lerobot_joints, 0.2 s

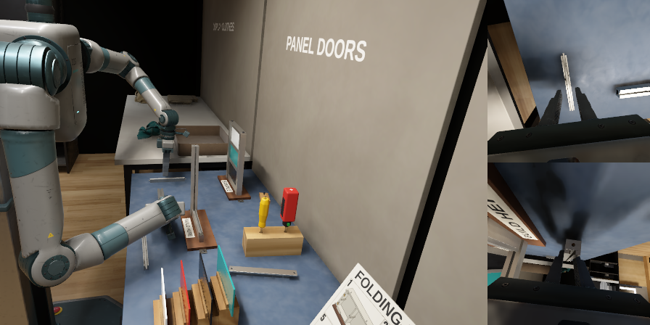R joints -3 12 -32 107 -118 67 -65, 361 97 34, -2 87 -49, -100 -2 0, 24. L joints 71 72 -113 117 -114 59 -127, 386 435 49, -6 0 -100, 1 -100 0, 34. Torso joints 796. Base. Camera 318 -1051 676, 27 90 -35, 96 -26 8
{"right_j1.pos": -2.5, "right_j2.pos": 12.0, "right_j3.pos": -31.6, "right_j4.pos": 106.6, "right_j5.pos": -118.3, "right_j6.pos": 66.6, "right_j7.pos": -65.2, "right_grip.pos": 18, "left_j1.pos": 70.5, "left_j2.pos": 72.3, "left_j3.pos": -113.3, "left_j4.pos": 116.5, "left_j5.pos": -114.2, "left_j6.pos": 58.7, "left_j7.pos": -127.1, "left_grip.pos": 26, "t1.pos": 796.4, "forward.pos": 0.0, "left.pos": 0.0, "turn_left.pos": 0.0}

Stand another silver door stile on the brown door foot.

{"right_j1.pos": 0.9, "right_j2.pos": 11.9, "right_j3.pos": -33.9, "right_j4.pos": 116.0, "right_j5.pos": -128.4, "right_j6.pos": 76.0, "right_j7.pos": -50.8, "right_grip.pos": 0, "left_j1.pos": 70.5, "left_j2.pos": 72.3, "left_j3.pos": -113.3, "left_j4.pos": 116.5, "left_j5.pos": -114.2, "left_j6.pos": 58.7, "left_j7.pos": -127.1, "left_grip.pos": 26, "t1.pos": 796.4, "forward.pos": -0.1, "left.pos": -0.2, "turn_left.pos": 0.0}
